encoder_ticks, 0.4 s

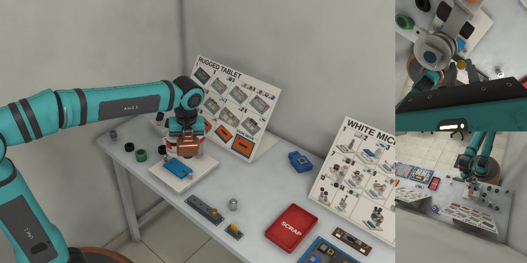R joints 5 -10 114 4 76 120, 552 -22 159, -1 7 -100, 81 -58 -5, 25. Base. Camera 28 -745 934, 49 61 -62, 77 -64 -3
2105,1936,3343,2098,2918,3411,25,0,0,2048

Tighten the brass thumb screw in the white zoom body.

2107,1935,3336,2101,2926,2931,25,0,0,2048
